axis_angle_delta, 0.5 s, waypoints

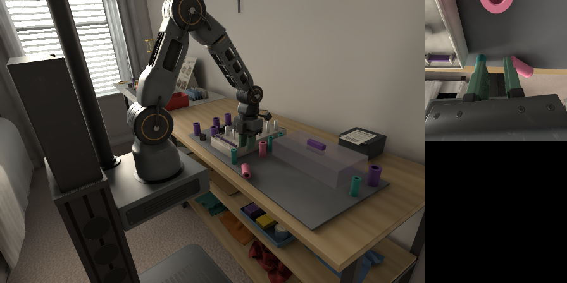R 392 -50 88, -12 -2 -99, 15 -99 0, 24. Base. Camera -175 -673 510, 50 75 -43, 81 -59 -8

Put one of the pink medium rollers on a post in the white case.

position: -3.1 -2.7 -0.7; rotation: -0.25 0.62 0.74 33.6; gripper: 3.9
base: 0.0 0.0 0.0
